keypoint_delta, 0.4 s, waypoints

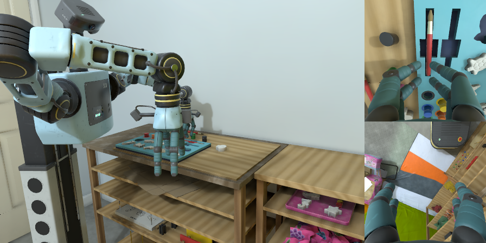R -38 240 644, 0 100 0, 13 0 99, 112, tips 19 -66 131, 19 66 131, -19 66 131, -19 -66 131. L 5 392 1423, 0 100 0, -61 0 -79, 15, tips 18 16 130, 19 -15 131, -19 -15 131, -19 16 131. Base. Camera 452, -1 22 98, 100 4 0

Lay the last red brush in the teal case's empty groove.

R500500500500500500500500500i500500500m500500500r500500500 L527487646497499496503499503t500501500i500499500m500499500r500500500 B500500500
